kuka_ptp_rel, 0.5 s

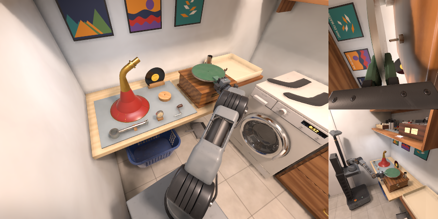R joints 65 61 65 115 60 137, 489 -575 204, 97 -23 1, 0 -1 -100, 10. Torso joints 535. Base. Camera 9 123 714, 59 -36 -72, -52 -85 0

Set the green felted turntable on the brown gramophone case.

PTP_REL {A1 -0.04, A2 1.09, A3 -0.39, A4 0.38, A5 0.28, A6 -0.73}
GRIP(0.2)
